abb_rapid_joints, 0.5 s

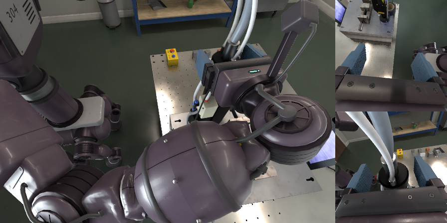R joints 55 55 -4 79 -49 88 -62, 686 -307 572, -2 98 -18, 100 2 0, 86. L joints 60 48 -8 118 -81 83 -28, 574 125 593, 9 -82 -57, -99 0 -16, 94. Torso joints 185. Camera 536 -528 774, 8 51 -86, 99 -16 0
T_ROB_R: MoveAbsJ [55.4,54.7,-3.7,78.5,-48.5,88.2,-61.5], vmax, fine, tool0;
T_ROB_R: g_MoveTo 85.9;
T_ROB_L: MoveAbsJ [59.7,48.4,-7.9,117.7,-80.9,82.9,-28.3], vmax, fine, tool0;
T_ROB_L: g_MoveTo 94.0;
Set_torso [184.7];

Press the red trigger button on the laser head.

T_ROB_R: MoveAbsJ [55.5,54.6,-3.8,78.2,-48.7,88.3,-61.7], vmax, fine, tool0;
